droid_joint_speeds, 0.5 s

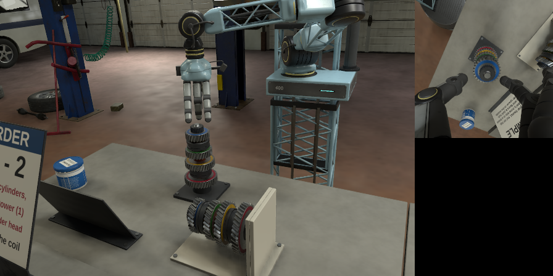R joints -34 65 -90 103 -115 -84 85, 668 -195 1242, 0 -1 -100, 89 46 0, 67, tips 0 -46 176, 30 117 163, 0 44 178, -30 120 161. Torso joints 694. Base. Camera 1664 372 1628, -81 -44 -40, -45 89 -7

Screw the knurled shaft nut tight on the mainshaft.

[-0.08, -0.05, -0.08, 0.10, -0.06, -0.01, -0.04, 0.54, 0.000, 0.000, 0.000, 0.000, 0.003, -0.002, 0.000, 0.000, 0.000, 0.000, 0.005, -0.005, 0.000, 0.000, 0.000, 0.000]
